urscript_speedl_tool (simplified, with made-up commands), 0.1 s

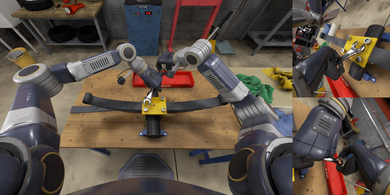R 93 411 446, 6 97 25, -72 -13 68, 21, tips 15 28 124, 24 64 125, 6 63 125, -10 43 56, -22 41 51. L 40 461 359, 13 97 22, -87 1 50, 0, tips 18 -43 105, 19 -53 107, 6 -45 63, -10 -43 56, -22 -42 51. Base. Head 0 56. Camera 644, 0 83 56, 100 0 0

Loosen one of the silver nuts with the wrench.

right: speedl(in_tool([0.023, -0.019, 0.037, 0.00, 0.00, 0.00]), a=5)
right: rq_move(239)
right: set_thumb([0.000, 0.000, 0.000])
right: set_index([0.000, 0.000, 0.000])
right: set_middle([0.000, 0.000, 0.000])
right: set_ring([0.000, 0.000, 0.000])
right: set_little([0.000, 0.000, 0.000])
left: speedl(in_tool([0.029, -0.012, 0.041, 0.09, -0.01, 0.03]), a=5)
left: rq_move(255)
left: set_thumb([0.000, 0.000, 0.000])
left: set_index([0.000, 0.000, 0.000])
left: set_middle([0.000, 0.000, 0.000])
left: set_ring([0.000, 0.000, 0.000])
left: set_little([0.000, 0.000, 0.000])
set_base([0.000, 0.000, 0.00])
set_head([0.00, 0.00])
